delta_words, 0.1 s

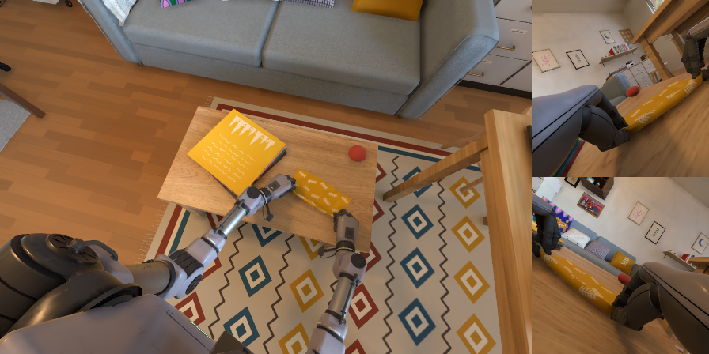R 286 877 178, 5 80 60, 25 -59 77, 0, tips 14 34 125, 20 46 124, 5 47 124, -11 47 122, -28 48 109. L 113 876 293, 53 80 27, -62 59 -53, 0, tips 15 -35 125, 21 -49 125, 5 -49 125, -11 -47 122, -28 -49 109. Base. Camera 1319, 0 93 36, 100 0 0

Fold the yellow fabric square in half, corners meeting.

R up 1 tipaway 0t502517494i500494497m500498499r499501500l500500500 L near 1t502481493i499509496m500503499r500499500l500499500 B500500500
